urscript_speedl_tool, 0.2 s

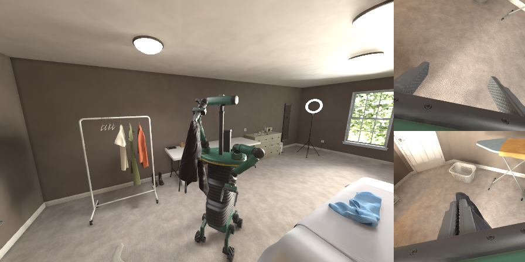R -19 89 1033, -33 56 -76, -92 -1 39, 4. L 254 800 1012, -35 70 -62, -87 0 50, 109. Base. Camera 916, 0 17 99, 100 2 0

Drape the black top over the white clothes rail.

speedl(in_tool([0.003, -0.026, 0.001, -0.01, 0.00, -0.01]), a=5) # right
rq_move(246) # right
speedl(in_tool([-0.003, -0.014, 0.001, -0.01, 0.00, -0.01]), a=5) # left
rq_move(3) # left
set_base([0.098, -0.061, -0.15])
